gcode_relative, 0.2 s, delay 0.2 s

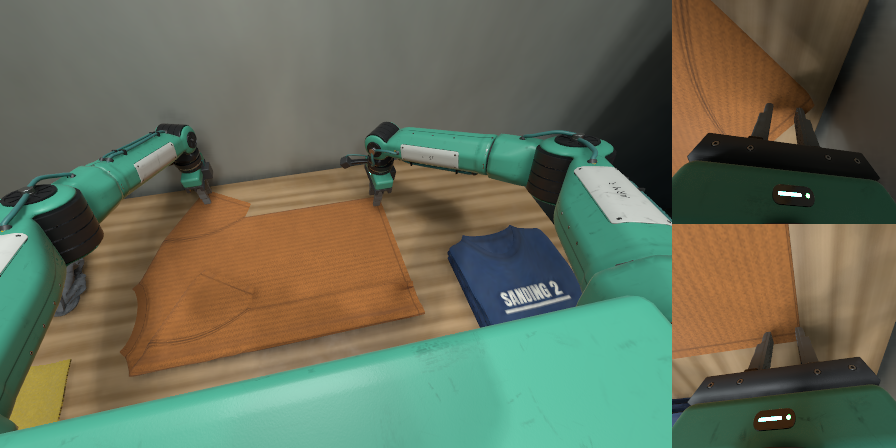R 672 -245 833, 0 -1 -100, 100 1 0, 34. L 782 250 829, -1 -1 -100, 100 0 -1, 32. Base. Head -12 54. Camera 128 -15 1510, 57 -12 -82, -20 -98 0

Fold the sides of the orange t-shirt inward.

T1 G91 G1 X0.5 Y-0.3 Z-1.6
T2 G91 G1 X0.2 Y-0.2 Z-2.3 A0.0 B0.0 C0.0 S34.0
